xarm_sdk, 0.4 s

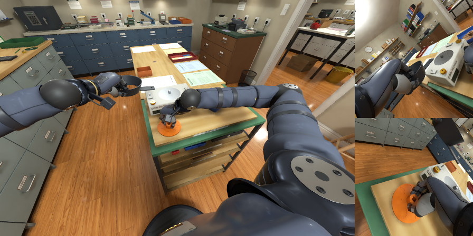R 481 -180 843, 0 0 -100, 92 40 0, 25, tips 15 26 124, 21 65 125, 4 66 125, -13 60 122, -27 63 109. L 600 -39 1005, 44 -30 -85, -56 65 -51, 0, tips 17 -41 123, 21 -54 125, 5 -48 122, -12 -48 122, -26 -51 109. Base. Head -28 46. Camera 121 -38 1288, 61 -33 -72, -47 -88 0
right.set_servo_cartesian([480.9, -179.8, 843.2, -179.9, 0.1, 113.5])
right.set_gripper_position(218)
right.move_thumb(15.5, 26.1, 123.8)
right.move_index(21.0, 65.2, 125.0)
right.move_middle(3.9, 66.3, 125.1)
right.move_ring(-12.7, 60.2, 122.1)
right.move_little(-27.2, 63.0, 109.2)
left.set_servo_cartesian([599.8, -39.2, 1004.6, -148.9, 6.8, -135.4])
left.set_gripper_position(0)
left.move_thumb(17.2, -40.8, 122.7)
left.move_index(20.9, -53.6, 125.2)
left.move_middle(4.8, -48.1, 122.3)
left.move_ring(-12.4, -48.5, 122.1)
left.move_little(-26.2, -50.7, 108.8)
base.move(0.0, 0.0, 0.0)
head.move(-28.1, 46.1)

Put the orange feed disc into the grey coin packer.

right.set_servo_cartesian([482.5, -180.7, 874.2, -179.9, 0.1, 113.5])
right.set_gripper_position(86)
right.move_thumb(16.5, 46.6, 118.3)
right.move_index(20.2, 53.5, 122.3)
right.move_middle(3.9, 59.5, 123.3)
right.move_ring(-12.7, 59.3, 121.1)
right.move_little(-27.2, 60.9, 109.2)
left.set_servo_cartesian([599.6, -39.1, 1005.0, -148.8, 6.9, -135.3])
left.move_thumb(14.1, -79.1, 99.4)
left.move_index(18.9, -26.0, 109.2)
left.move_middle(5.1, -32.0, 110.3)
left.move_ring(-12.4, -48.3, 122.0)
left.move_little(-25.8, -48.7, 108.1)
